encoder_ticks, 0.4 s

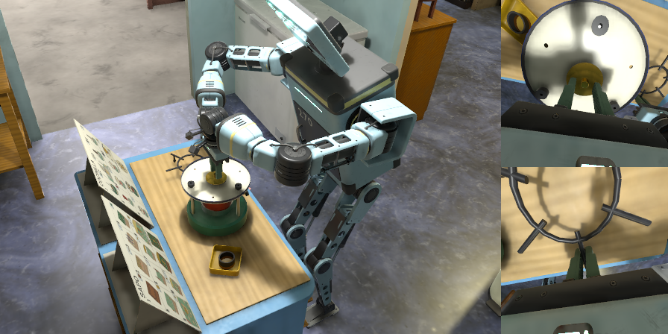R joints 97 56 -104 117 74 -73 64, 392 -260 50, -1 0 -100, 1 -100 0, 7. L joints 111 11 -91 86 -86 90 -105, 481 1 218, 0 0 -100, 2 -100 0, 32. Torso joints 474. Base. Camera 937 1118 1247, -36 -68 -64, -89 45 2
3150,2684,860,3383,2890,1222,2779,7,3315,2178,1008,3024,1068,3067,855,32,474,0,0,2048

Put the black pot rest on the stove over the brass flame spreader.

3257,2701,896,3444,2988,1137,2795,0,3355,2260,1038,3109,1106,3106,863,81,474,0,0,2048
